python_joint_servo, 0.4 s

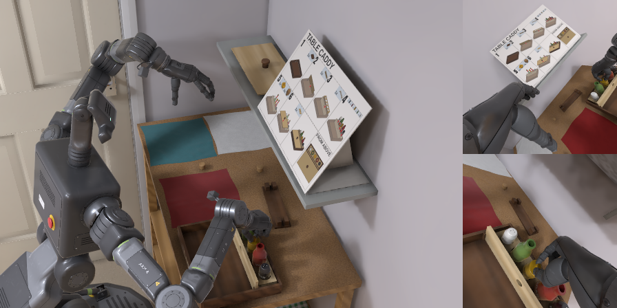R joints 66 86 -37 123 80 -70 27, 459 -358 92, 2 0 -100, 98 17 2, 0, tips 14 38 123, 16 58 125, 6 45 63, -10 43 56, -22 42 51. L joints 137 25 -65 96 -88 84 -137, 447 -8 393, 21 -16 -97, -77 58 -26, 96, tips 15 12 123, 21 -106 124, 4 -106 125, -13 -107 122, -28 -104 102. Torso joints 146. Base. Camera -270 -1378 1468, 41 65 -64, 86 -52 2
right.servo_j([1.146, 1.502, -0.645, 2.140, 1.393, -1.229, 0.475])
right.gripper.move(0.000)
right.move_thumb(0.014, 0.038, 0.123)
right.move_index(0.016, 0.058, 0.125)
right.move_middle(0.006, 0.045, 0.063)
right.move_ring(-0.010, 0.043, 0.056)
right.move_little(-0.022, 0.042, 0.051)
left.servo_j([2.389, 0.445, -1.142, 1.677, -1.535, 1.468, -2.383])
left.gripper.move(0.096)
left.move_thumb(0.015, 0.012, 0.123)
left.move_index(0.021, -0.106, 0.124)
left.move_middle(0.004, -0.106, 0.125)
left.move_ring(-0.013, -0.107, 0.122)
left.move_little(-0.028, -0.104, 0.102)
torso.move(0.146)
base.move(0.000, 0.000, 0.000)

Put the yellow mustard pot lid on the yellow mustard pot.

right.servo_j([1.170, 1.483, -0.629, 2.133, 1.414, -1.287, 0.467])
right.move_thumb(0.021, 0.075, 0.103)
right.move_index(0.024, 0.022, 0.103)
right.move_ring(-0.010, 0.044, 0.055)
left.servo_j([2.393, 0.443, -1.140, 1.675, -1.533, 1.470, -2.384])
